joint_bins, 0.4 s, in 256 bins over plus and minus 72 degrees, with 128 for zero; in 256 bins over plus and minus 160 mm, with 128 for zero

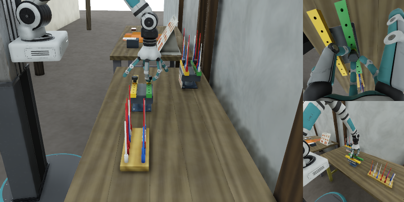R joints 15 33 108 0 39 61, 555 -133 156, 0 0 -100, 23 -97 0, 35, tips 0 -25 146, 108 -35 134, 15 21 147, -15 20 147, -108 -35 134. Torso joints 714. Base. Camera 361 -1269 561, 16 89 -42, 98 -17 2

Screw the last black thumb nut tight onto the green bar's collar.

128 128 128 128 128 49 57 128 128 128 129 128 127 128 128 128 128 128 128 126 128 126 128 128 128 128
